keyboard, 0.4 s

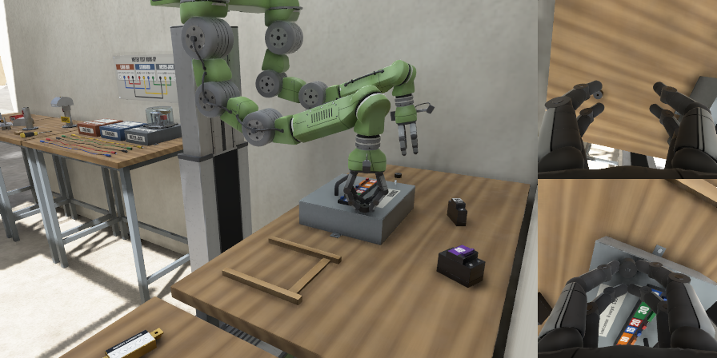R 235 394 938, 0 100 0, -97 0 23, 19, tips 19 -17 147, 18 19 147, -18 7 143, -18 -7 143. L 475 350 1314, 16 98 -8, -34 -2 -94, 71, tips 19 43 147, 18 -43 147, -18 -43 146, -18 43 147. Base. Camera 485, -1 32 95, 100 4 0

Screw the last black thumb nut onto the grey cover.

R> x15 L> a19 f39 w74 i3 q2 j6
